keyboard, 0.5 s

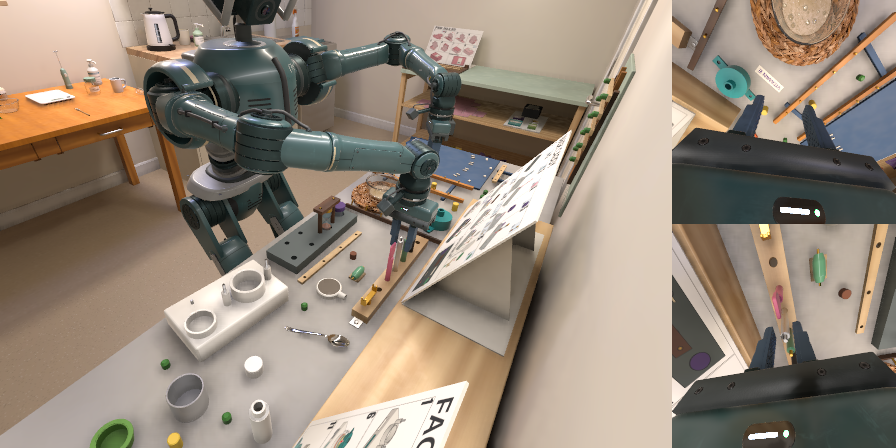R 170 497 619, -1 100 1, -83 -1 56, 25. L 307 442 970, 0 100 -1, 8 1 100, 54. Base. Camera 605, 2 59 81, 100 -4 0

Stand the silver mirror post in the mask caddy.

R> f4 x25
